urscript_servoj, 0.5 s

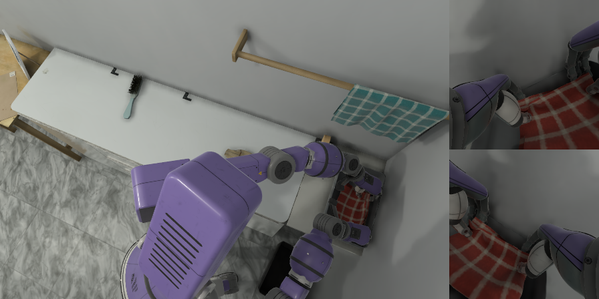R joints 55 0 -48 69 -18 -76 83, 596 -14 834, 22 5 -98, 83 -53 16, 18, tips 15 31 124, 21 63 125, 4 64 125, -12 61 121. L joints 92 8 -135 22 7 28 113, 680 94 834, 5 -21 -98, -83 53 -16, 16, tips 15 -31 124, 21 -62 126, 4 -64 125, -12 -61 122. Torso joints 484. Base. Camera 195 -21 1965, 1 37 -93, 97 -24 -8
servoj([0.9565, 0.0058, -0.8436, 1.2009, -0.3077, -1.3249, 1.4495]) # right
rq_move(208) # right
set_thumb([0.015, 0.031, 0.124]) # right
set_index([0.021, 0.063, 0.125]) # right
set_middle([0.004, 0.064, 0.125]) # right
set_ring([-0.012, 0.061, 0.121]) # right
servoj([1.6048, 0.1462, -2.3551, 0.3803, 0.1300, 0.4971, 1.9768]) # left
rq_move(212) # left
set_thumb([0.015, -0.031, 0.124]) # left
set_index([0.021, -0.062, 0.126]) # left
set_middle([0.004, -0.064, 0.125]) # left
set_ring([-0.012, -0.061, 0.122]) # left
set_torso([0.484])
set_base([0.000, 0.000, 0.0000])

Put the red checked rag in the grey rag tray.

servoj([0.9601, 0.0059, -0.8412, 1.1991, -0.3056, -1.3238, 1.4467]) # right
rq_move(197) # right
set_thumb([0.015, 0.027, 0.124]) # right
set_index([0.021, 0.066, 0.125]) # right
set_middle([0.004, 0.065, 0.125]) # right
set_ring([-0.013, 0.067, 0.122]) # right
servoj([1.5978, 0.1338, -2.3590, 0.3506, 0.1280, 0.5131, 1.9856]) # left
rq_move(197) # left
set_thumb([0.015, -0.028, 0.125]) # left
set_index([0.021, -0.066, 0.125]) # left
set_middle([0.004, -0.066, 0.125]) # left
set_ring([-0.013, -0.066, 0.121]) # left
set_base([0.000, 0.000, -0.0002])
